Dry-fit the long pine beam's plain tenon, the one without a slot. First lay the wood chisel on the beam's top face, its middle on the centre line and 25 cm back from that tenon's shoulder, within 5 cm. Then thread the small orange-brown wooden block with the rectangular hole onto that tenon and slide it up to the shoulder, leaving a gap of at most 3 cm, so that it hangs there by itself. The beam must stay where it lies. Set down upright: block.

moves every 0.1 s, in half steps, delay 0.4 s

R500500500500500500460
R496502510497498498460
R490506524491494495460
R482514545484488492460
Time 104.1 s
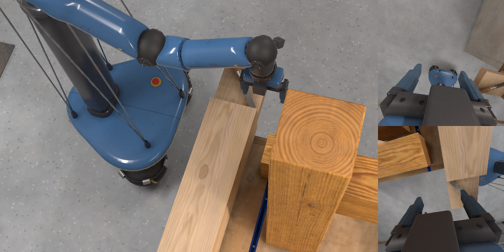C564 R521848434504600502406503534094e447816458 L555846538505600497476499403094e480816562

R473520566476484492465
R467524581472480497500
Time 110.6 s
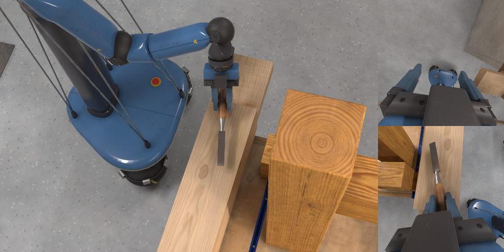C564 R490862426494583445401500512027e420841472 L555846538505600497476498403094e480816562

R481512420500516500500
R486524442497510501500
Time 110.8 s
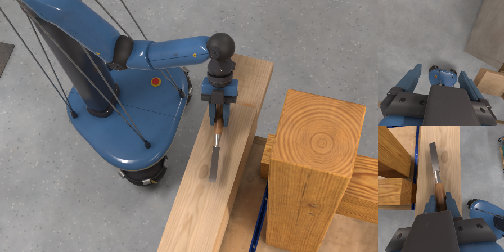C564 R487862415489583445402500519027e421840467 L555846538505600497476499403094e480816562

R492528471497506501500
R497524493
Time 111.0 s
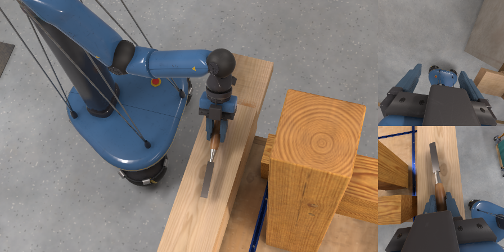C564 R485862404486583446404500526027e423838462 L555846538505600497476499403094e480816562

R501512503
hold
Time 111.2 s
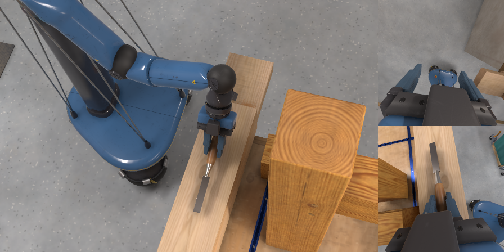C564 R482864395482583447405500532027e423837459 L555846538505600497476499403094e480816562

hold
hold
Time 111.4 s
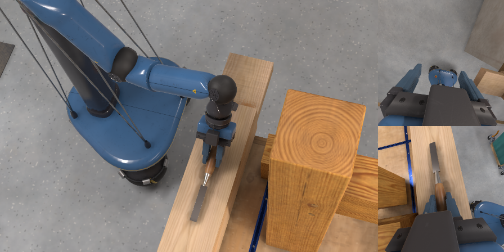C564 R482868393481583447406500534027e423837459 L555846537505600497476499403094e480816562

R498500499500500500515
hold
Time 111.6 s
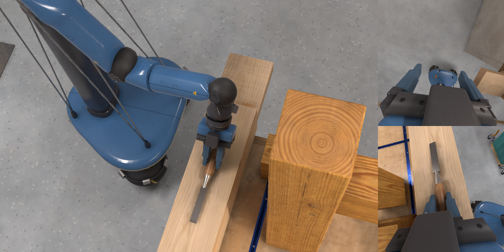C564 R482869393481583447406500533027e423837459 L555846538505600497476499403094e480816562

hold
hold
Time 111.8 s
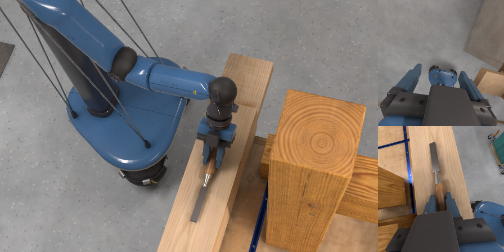C564 R482869393481583447406500533027e423837459 L555846538505600497476499403094e480816562

hold
hold
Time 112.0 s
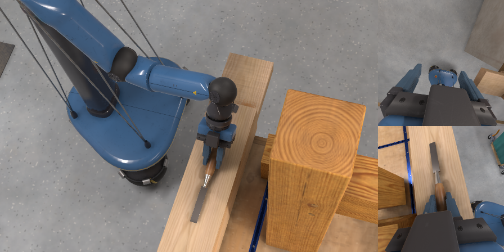C564 R482869393481583447406500533027e423837459 L555846538505600497476499403094e480816562

hold
hold
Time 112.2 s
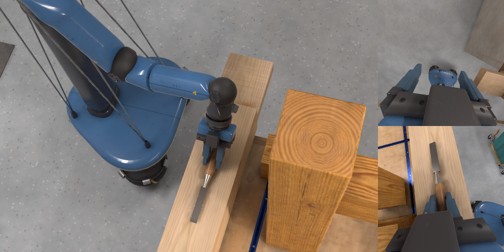C564 R482869393481583447406500533041e423837459 L555846538505600497476499403094e480816562

R501482506500500500540
R505460510503496499540
R518442516508478503538
R533438518511460505500
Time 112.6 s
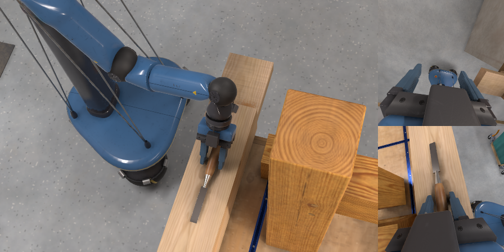C564 R482869393481583447406500533042e423837459 L555846538505600497476499403094e480816562

R556454516513450506500
R573476512513442506500
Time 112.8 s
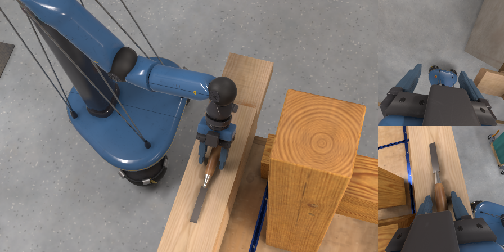C564 R482866394482583447406500533063e424837459 L555846538505600497476499403094e480816562

R584490509512440503500
R587500507510440499500
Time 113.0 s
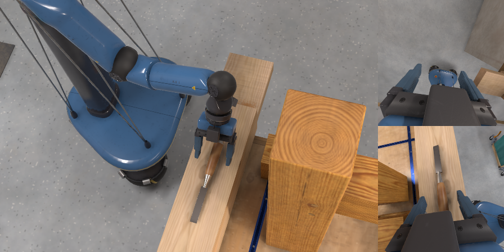C564 R485859395487584448402498522092e425835459 L555846538505600497476499403094e480816562

R587506507508440498500
R587508507505438496500
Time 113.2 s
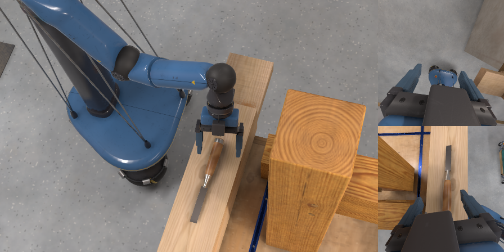C564 R492855397495587451400495501094e428833458 L554846538505600497476499403094e480816562

R590510506503438492500
R591512505499440490500
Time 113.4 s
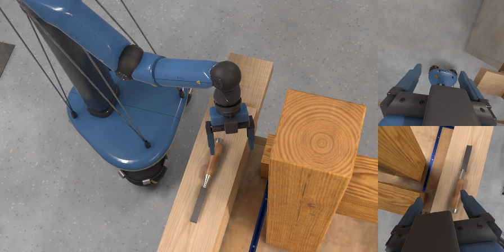C564 R502855398505589455403495478094e431830456 L555846538505600497476499403094e480816562

R594512504497440489500
R595516502494440487500
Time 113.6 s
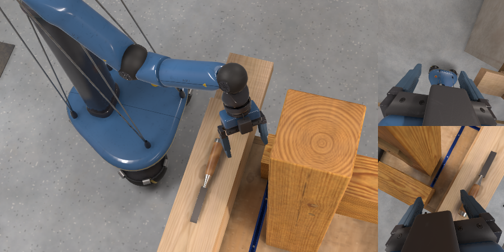C564 R511855399516590459410496456094e434828455 L555846538505600497476499403094e480816562

R593522494493444484500
R581526487493452484500
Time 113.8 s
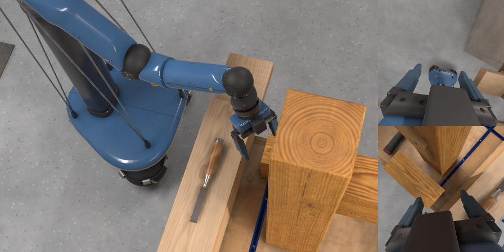C564 R522857399527590465423498436094e437825453 L555846538505600497476499403094e480816562

R549524478494468487500
R516522477495484492500
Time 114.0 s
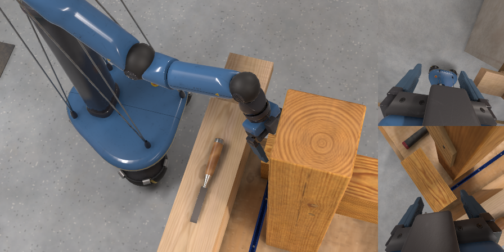C564 R532858400538588471440500420094e440820451 L555846538505600497476499403094e480816562

R501514484498494496500
hold
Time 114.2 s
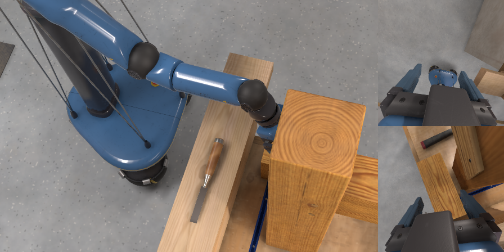C564 R542861399548585478458500409094e444814447 L555846538505600497476499403094e480816562

hold
hold
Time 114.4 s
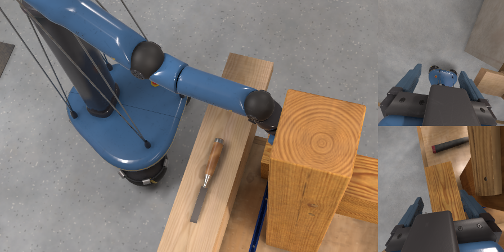C564 R547864396553583481467500405094e445811445 L555846538505600497476499403094e480816562

hold
hold
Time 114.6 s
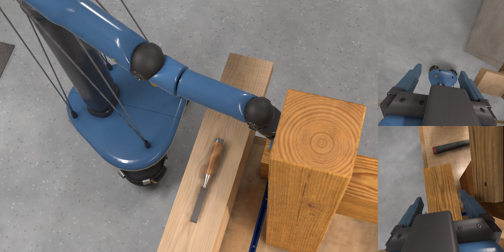C564 R547865395554582482469499405094e445811444 L555846537505600497476499403094e480816562

R502510501
R502518501
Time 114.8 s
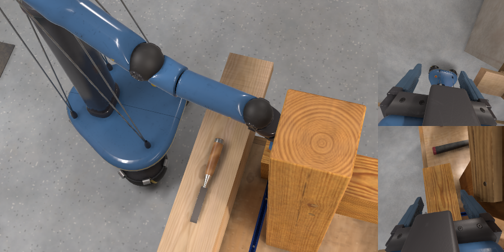C564 R546865395555582482469500405094e445811444 L555846538505600497476499403094e480816562

R502520501
R500520500
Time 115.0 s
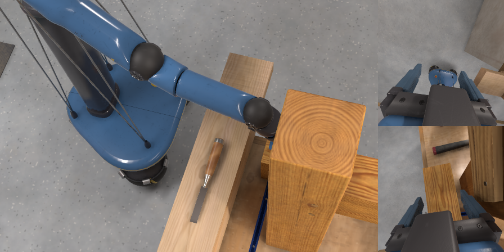C564 R547865395554582482469500405094e445811444 L555846538505600497476499403094e480816562

R499520502
R499520502
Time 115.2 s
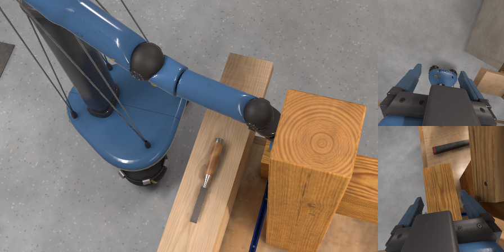C564 R547867395554582482469500405094e445810444 L555846538505600497476499403094e480816562

R500518500
R500514500
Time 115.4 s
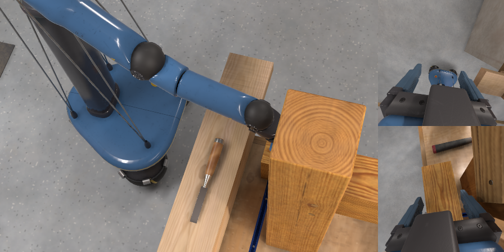C564 R547869395554582482469500405094e446810444 L555846538505600497476499403094e480816562

hold
hold
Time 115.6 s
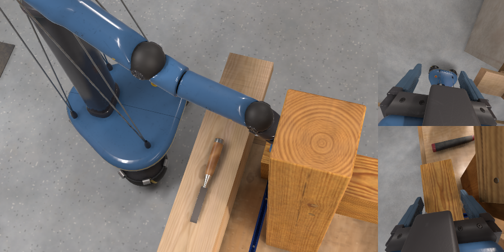C564 R547871395554582482469500405094e446809444 L555846538505600497476499403094e480816562

hold
R498500499
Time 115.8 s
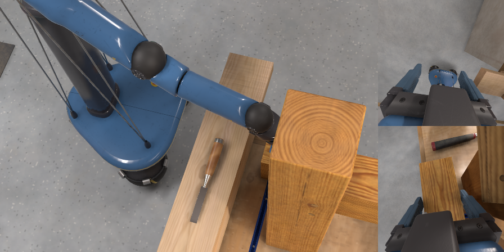C564 R547873395555582482469500405094e447808444 L555846538505600497476499403094e480816562

hold
R500500500502500501484
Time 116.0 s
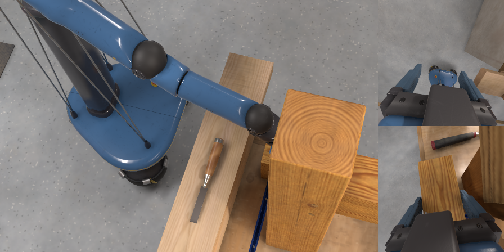C564 R547874395554582482469500405094e447808444 L555846538505600497476499403094e480816562

hold
hold
hold
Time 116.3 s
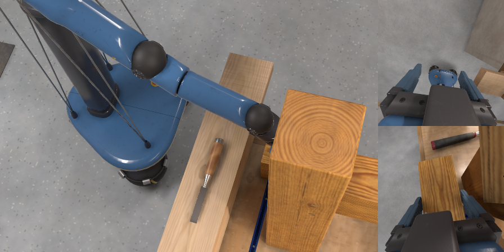C564 R547874395554582482469500405094e447808444 L555846538505600497476499403094e480816562

hold
hold
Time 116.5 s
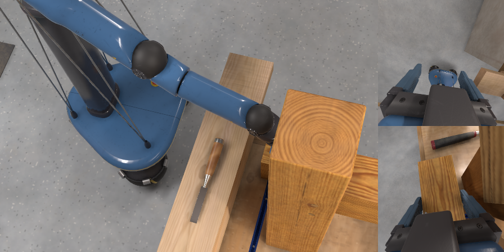C564 R547874395554582482469500405094e447806443 L555846538505600497476499403094e480816562

R497498501
R499490502
